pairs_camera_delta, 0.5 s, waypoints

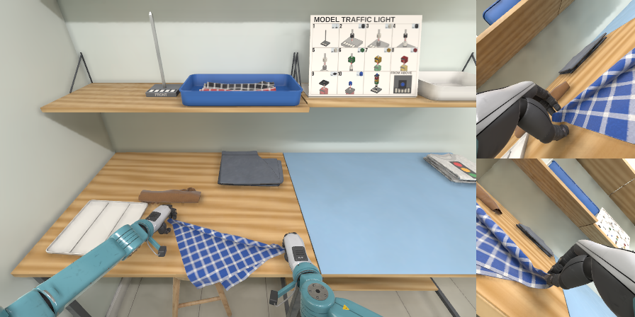R 151 276 671, 0 34 94, -1 -94 34, 0, tips 13 41 125, 20 50 125, 4 48 125. L -244 234 773, 8 52 85, -18 84 -50, 31, tips 15 -24 124, 21 -70 125, 4 -70 125. Base. Head 0 34. Camera 1434, 0 -83 -56

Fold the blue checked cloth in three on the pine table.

R: thumb thumb_x=+3 thumb_y=+18 thumb_z=-6 index index_x=+0 index_y=-10 index_z=-4 middle middle_x=+0 middle_y=-4 middle_z=-2 | L: position x=-4 y=-1 z=-1 grip=+11 thumb thumb_x=+1 thumb_y=+9 thumb_z=+0 index index_x=+0 index_y=-7 index_z=+0 middle middle_x=+0 middle_y=-7 middle_z=+0 | base forward=+0 left=+0 turn_left=+0.0 | head pan=+0.1 tilt=+0.0
